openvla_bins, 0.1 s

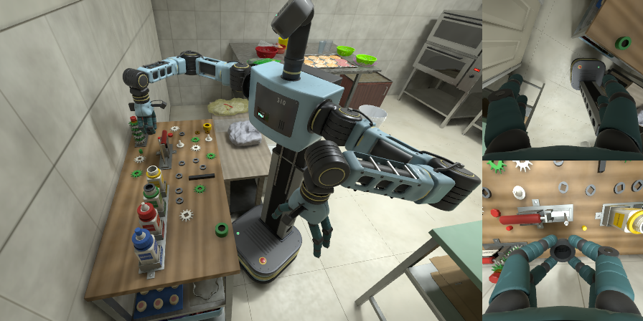R -398 -138 959, -5 74 67, 15 67 -73, 15, tips 19 -15 130, 19 16 131, -19 16 130, -19 -16 131. L 147 171 553, -4 75 66, -65 -53 55, 112, tips 19 66 131, 19 -66 131, -19 -66 131, -19 66 131. Base. Camera 1628, 5 -75 -66

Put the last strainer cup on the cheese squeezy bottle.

132 142 117 128 128 128 1 128 128 128 128 128 128 128 128 128 128 128 128 128 128 128 128 128 128 255 128 128 128 128 128 128 128 128 128 128 128 128 128 128 128
